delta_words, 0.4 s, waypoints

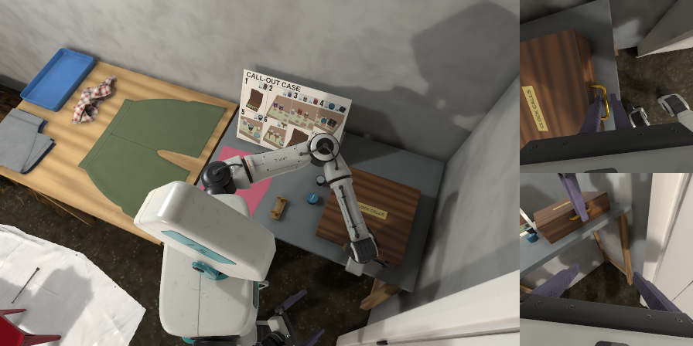R 69 1306 125, 63 57 53, 38 37 -85, 128. L 225 1247 298, 7 98 17, -40 18 -90, 22. Base. Camera 2114, -7 89 45, 100 8 0

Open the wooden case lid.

R left 1 up 1 near 1 tipnear 1 tipright 1 L left 1 up 2 tipnear 1 B500500500
